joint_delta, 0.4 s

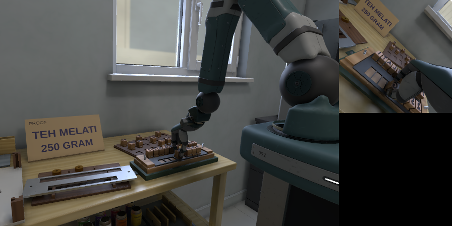R joints 90 32 141 -30 1, 75 -403 60, 1 0 -100, -1 -100 0, 8, tips 15 30 124, 15 63 125, 7 45 63. Torso joints 626. Base. Camera 558 213 365, -56 -80 -20, -82 56 5

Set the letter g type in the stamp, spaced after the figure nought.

R500500500500500507t500495500i500505500m500500500 B500500500
